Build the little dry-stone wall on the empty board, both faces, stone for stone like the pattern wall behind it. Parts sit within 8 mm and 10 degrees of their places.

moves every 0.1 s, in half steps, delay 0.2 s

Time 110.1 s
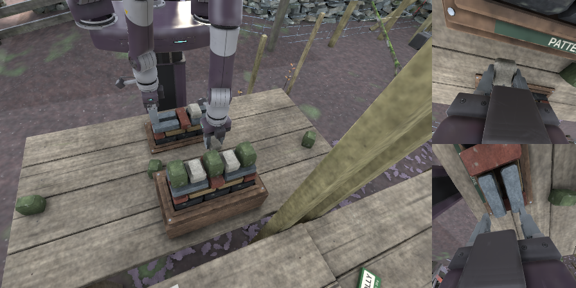C553 R447651388500600501519501402079e447525383 L506657368500600499409500458043e501532392

R429504429499538502500 L402472544
R430506431499540502500 L406474556502502501500
R430506431499540502500 L415476566500504500500
R429506429499538502500 L426484568
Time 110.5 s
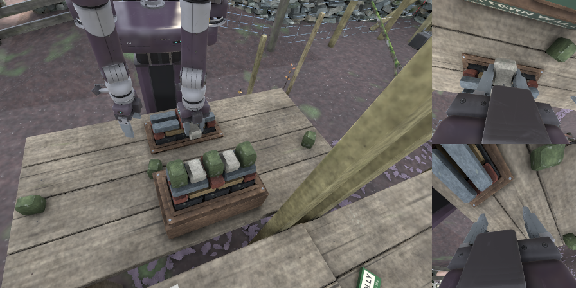C553 R431652372500600501489501401079e429526371 L485650376500600500408500460043e485525397

R430506428497538500500 L435494565502502501500
R432506426497538500500 L448504556
R432506429500538500500 L466510539502502501500
R430506428500540500500 L480508523
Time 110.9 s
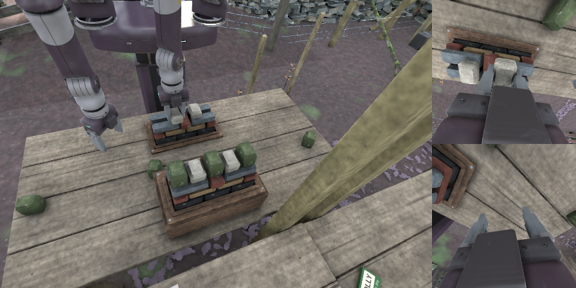C553 R416654357500600500461500408079e413528365 L469647389500600500408500462043e473522404

R430506428499540502500 L492504512
R429504429499538502500
R429504429499538502500
R432506429499540502500
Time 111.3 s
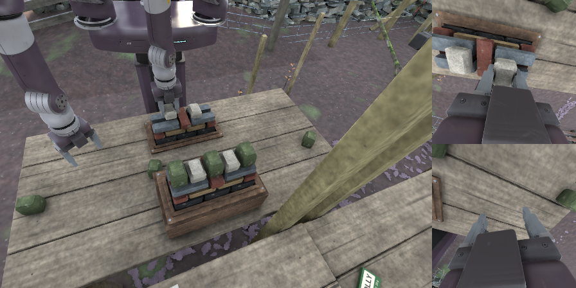C553 R400655341501600501436501423079e400532362 L465649393500600500407500463043e470523405

R432508429499538502500
R430508431499538502500
R430510431499538502500
R436512433499536502500
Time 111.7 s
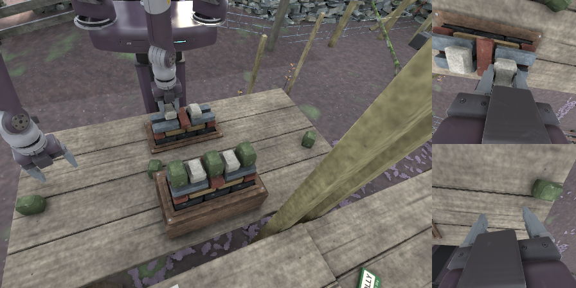C553 R385657326501600501417501444079e391541359 L465649394500600500407500462043e470523405

R442514441497532503500
R453514453497526503500
R470512468499520502500
R483508483497512500500
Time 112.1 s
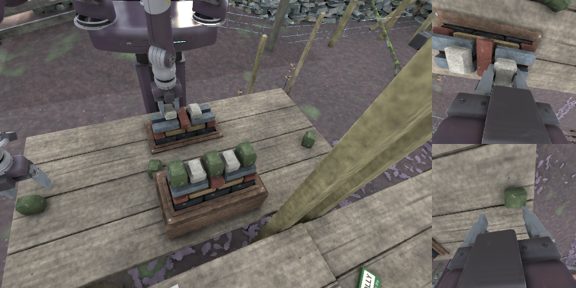C553 R371660312500600501406500467079e384553358 L465649393500600500407500462043e470523405

R494502495497504500500
R500498500
hold
hold
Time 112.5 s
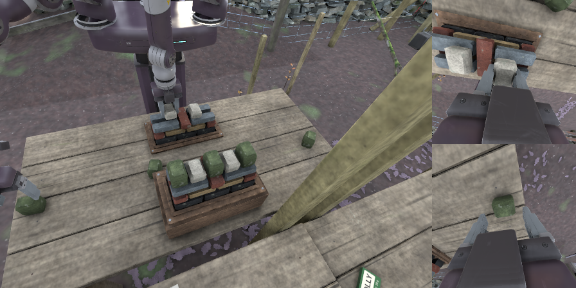C553 R367661308500600500403500474079e383557358 L465649394500600500407500462043e470523405

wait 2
R503498503
L503498503
R503496503
R503496503
hold
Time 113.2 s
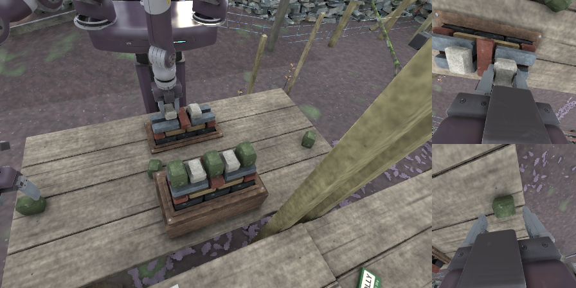C553 R368661308500600500403500474079e383557358 L465649394500600500407500462043e470524405

R502502504
R500524503 L502506504
R500548503 L502514504
R500554503 L502516501
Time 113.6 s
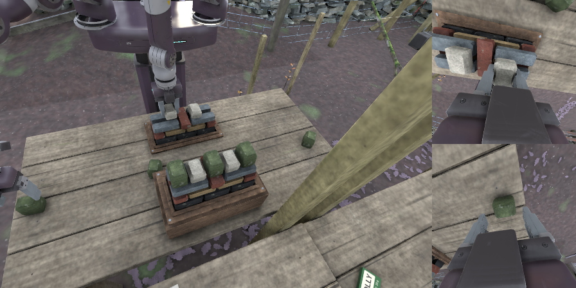C553 R368664308500600500403500474079e383559357 L465650394500600500407500462043e470524405

R502546501 L502514501
R503530503 L500514503
R503518503 L502512504
L502506504
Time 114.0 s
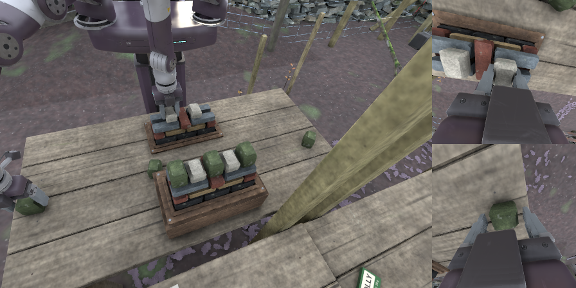C553 R368674308500600500403500474079e383570358 L465654394500600500407500463043e470528403

R502500504e502506501 Le505506512
Re500502500 L502498501e505502510
R500496503500500500468 L502498501500500500510
L502500501500500500505
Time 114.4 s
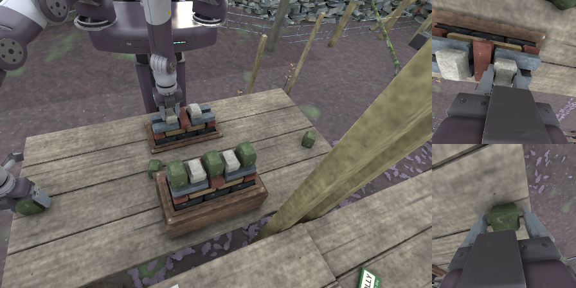C553 R368676308500600500403500474079e383572358 L465655394500600500407500462043e470529405

hold
hold
R503496503500502500500 L502494504
R505480507500504500500 L502478504
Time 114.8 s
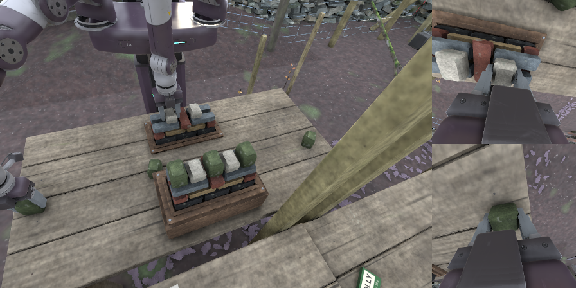C553 R368675308500600500403500474057e383572358 L465655394500600500407500462048e470529404

R512460513500506500500 L504462501
R530448529500516500500 L521450503500496500500
R550446549500526500500 L544446504500492500531
R565448565500532500500 L575462502500488500500
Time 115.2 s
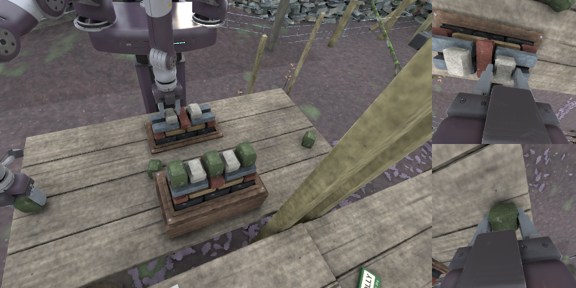C553 R371670311500600500402500481057e385561358 L467648394500600500408500462048e473523407

R576454575501536498500 L601486501500484500500
R579462577503538500500e543426506 L612502500500482500500e548498491
R579466577503538500500e549434508 L612508500500482500500e588508500
R579468577501538498500e551444515 L612510500500482500500
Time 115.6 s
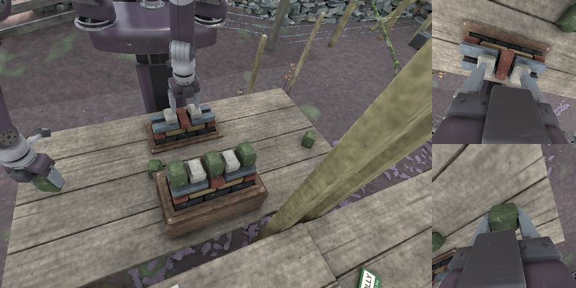C553 R386660326500600500400500507057e393542359 L486644394500600500412500452079e488518406

R580468581501538498500e552450517 L612510500500482500500e550508510
R580466579501538498500 L612510503498482499500
R579468577501538498500 L613512501500482500500e590516504
R580470579501538498500 L613512499500482500500
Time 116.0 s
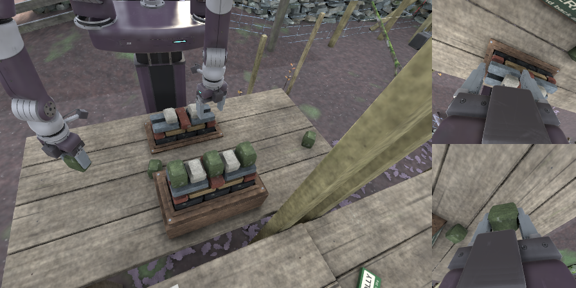C553 R403654342500600500406500535057e405530363 L510646394500600500420500440079e508520405

R580468579500538500500 L613510499498484499500
R580468579500538500500 L613512501498484499500
R579470577503540500500 L613514501500482497500
R577470576502540501500 L612512500500482497500
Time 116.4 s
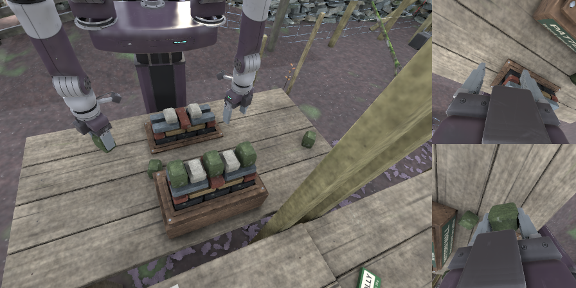C553 R421648358500600499420501560057e419522369 L535649393499600500428499431079e526524409

R578468574500538500500 L612512500501482498500
R580472576501538498500 L612512500501482498500
R577478576501536498500 L611512502500482497500
R571484571501534498500 L611512502500482497500
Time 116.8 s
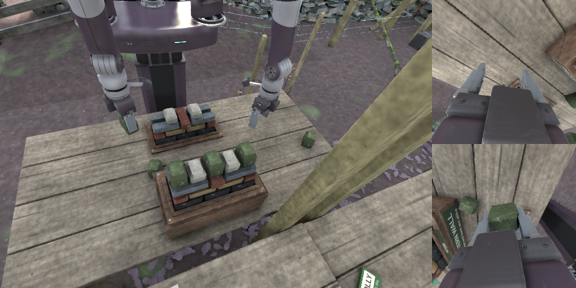C553 R438642375499600499441500581057e435516382 L559652393499600500438500422079e540530412

R562492560501530498500 L611512502500482497500
R547500544501522498500 L610512499500482497500
R532504531501514498500 L609514500500482497500
R517502515500508497500 L608516499500482497500
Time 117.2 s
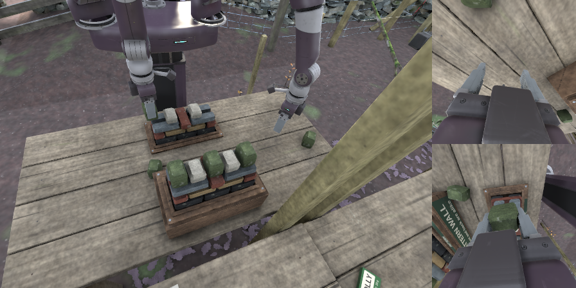C553 R451641388499600500460500591057e447515394 L583654393499600500449500414079e552539416

L606516500500482497500
R500498500501500498500 L596518500500484497500
L582520500500486497500
L561518500500490497500
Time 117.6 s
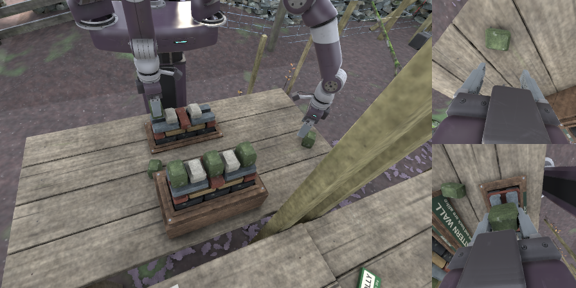C553 R454642390500600500463500593057e447515396 L606658393499600500460500408079e562554419

L538512502500494497500
L517506502
hold
L499498502
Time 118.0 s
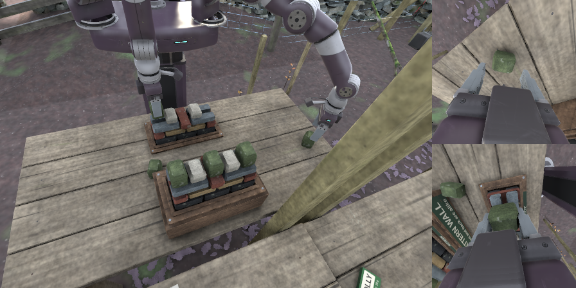C553 R454642389500600500463500593057e447516396 L615661393499600501465500406079e565565420

L499498502
hold
hold
R495498503
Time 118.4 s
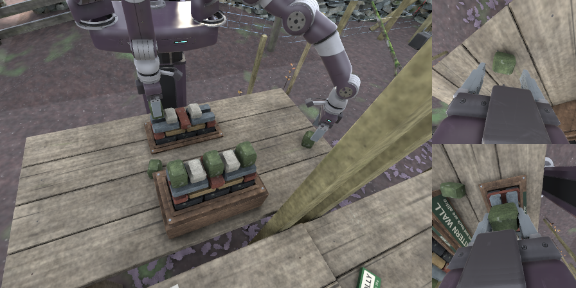C553 R454642389500600500463500593057e447516396 L616661393500600500465500406079e565565420

R493498502 L496496502
hold
hold
hold
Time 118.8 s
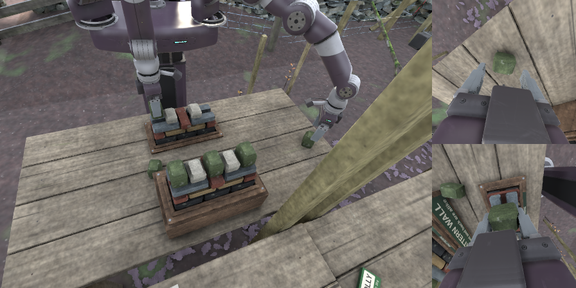C553 R454642389500600500463500593057e447516396 L615661393500600500465500406079e565565420

R496516505 L495524503500504500500
R496536505 L493548505500506500500
R497538503 L493554505
R496530502 L497544503498502499500
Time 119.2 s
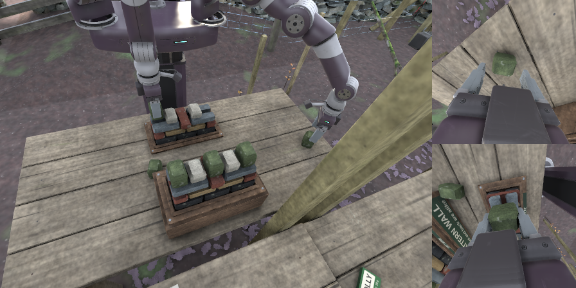C553 R453646390500600500463500593057e447520396 L615667393500600501463500407079e565570420

R496522502 L497532500
R497514503 L497518500
R499506502
hold
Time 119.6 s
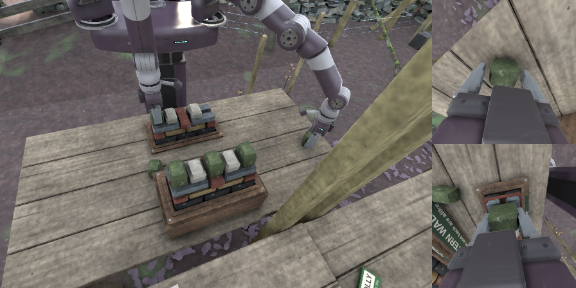C553 R453652390500600500463500593057e447526396 L615674393500600500462500408079e564578421

L499498502
R496500502500500500510 L499498502500500500468
R496500502500500500505
hold
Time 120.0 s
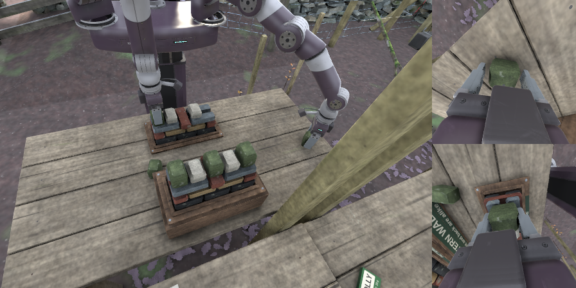C553 R453652390500600500463500593064e447526396 L615675394500600500462500408075e564579421

hold
R499496502 L496494502
R499482502 L493478502500498500500
R497464503 L485460502500496500500
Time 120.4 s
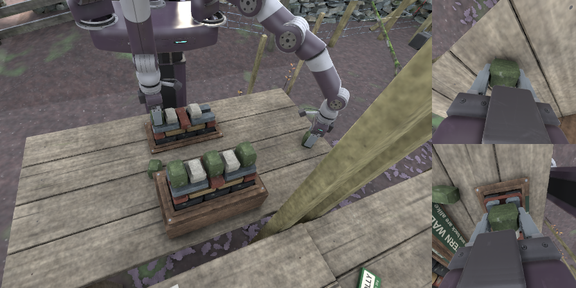C553 R453652390500600500463500593062e447526396 L615675394500600500462500408057e564579421

R497444497 L461448505500492500500
R497436492500502500500 L437446511500488500500
R496456483500504500500 L438458510500488500500
R497484473500506500500 L452474506502492501500
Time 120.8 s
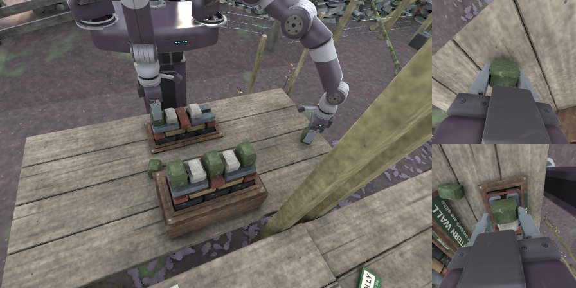C553 R454641389500600500463500593062e447515395 L608666395501600500468500405057e563561420

R501496469500506500500 L462484507500492503500
R501496469500506500500 L465484506499492502500
R500494470500506500500 L463482505500494500500
R499496467498506499505 L458480505500492500500
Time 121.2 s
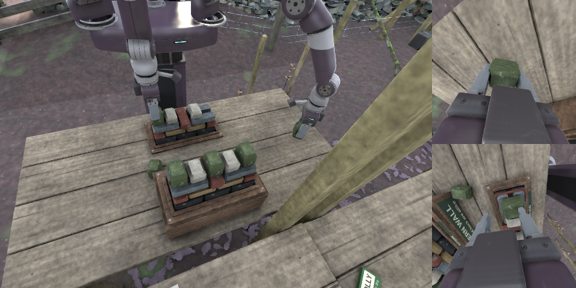C553 R454639382500600500467500594062e448513389 L599663396500600500474500403057e560552419

R500504449498510499500 L438476510500488500500
R501510429500512500500e486520464 L418472511502486501500
R503518415499514502500 L407472512502484501500
R498524402497518503500 L395472517502480501500
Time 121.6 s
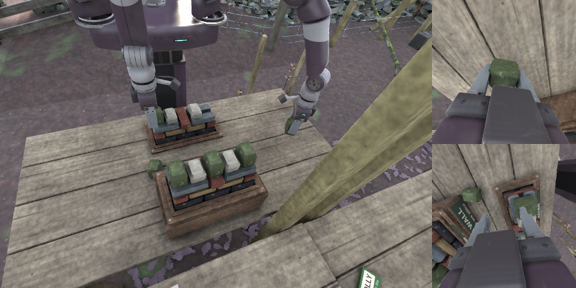C553 R455640372502600501473499596067e446514382 L586658397501600500482500402057e555542418

R500536409499518502500 L393464515500480500500
R502552422498518499500 L392468517500480503500
R502560440498516499500 L393468515500480503500
R502564459497514500500 L393468515500478503500
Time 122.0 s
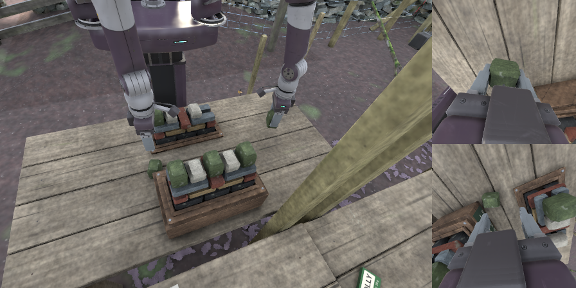C553 R455649352500600501487499599067e443526372 L564652400501600500497500400057e544531417

R500554476497510500500 L393468515500478500500
R499538489498508499500 L392468517500480500500
R498522496 L390468515500480503500
L390470515500480503500e427470495
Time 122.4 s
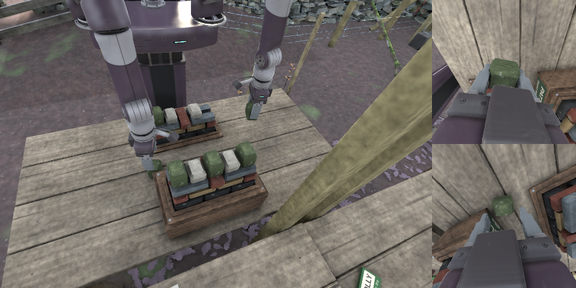C553 R455660346499600501495499600067e444538367 L541646403501600500513500401057e530521416

L390474515502480501500e423474499
L392476517502480501500
L402482515500482500500
L413490511500484500500
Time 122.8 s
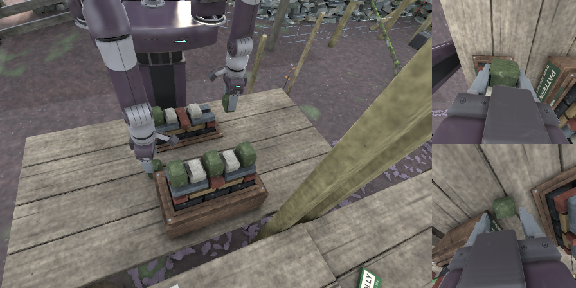C553 R455662345500600501496499600067e444539367 L517641406500600500528500404057e514515414

L430496507502486501500
L451502505502490501500
L472502502
L489500501499498502500
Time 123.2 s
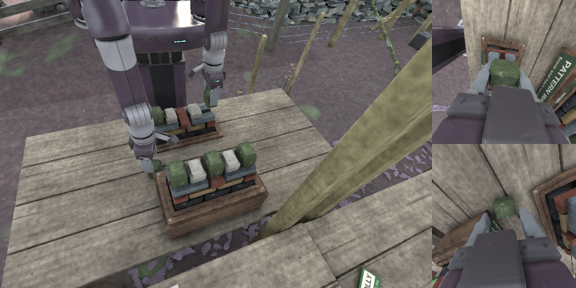C553 R455662345500600500496500600067e444539367 L502641408501600500537500407057e500515415

hold
hold
hold
hold
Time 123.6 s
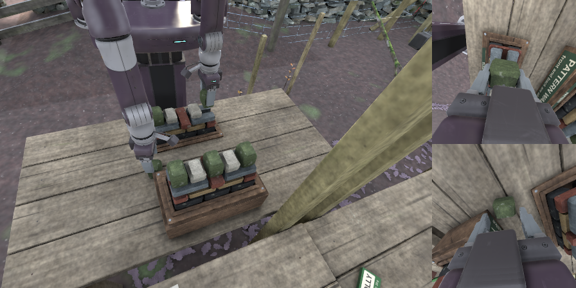C553 R455662345500600500496500600067e444539367 L500642408500600500538500408057e499515417

R500526500 L499516502
R500552500 L499536504
R499556502 L499540504
R499546502 L499532502
R499532504 L499522502
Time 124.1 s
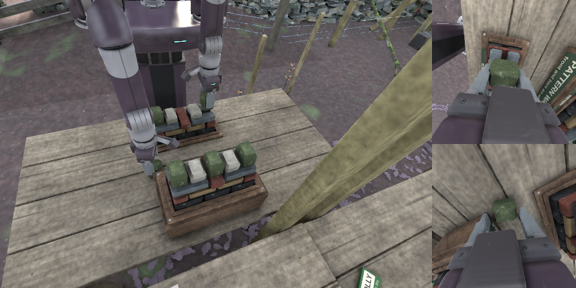C553 R455669345500600501496499600067e445547365 L500647408500600500538500407057e499522417

R499518504 L499514504
R499508502 L499506504
hold
hold
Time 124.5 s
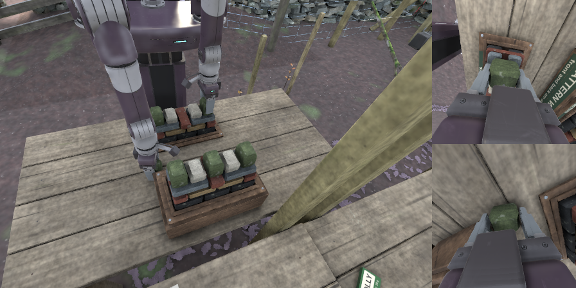C553 R455675345500600501496499600067e445552365 L500652408500600500538500407057e499526417

R499498502498500499480 L499498502500500500510
L499498502500500500505
hold
hold
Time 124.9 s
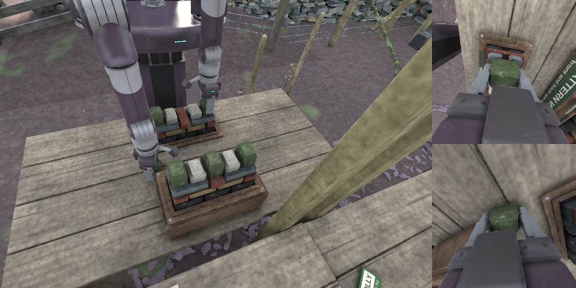C553 R455676345500600500496500600057e445552365 L500652408500600500538500407067e499526417

R499494502 L499496502
R500480503 L499480502
R503460505500498500500 L500460503
R507442517500494500500 L507440504
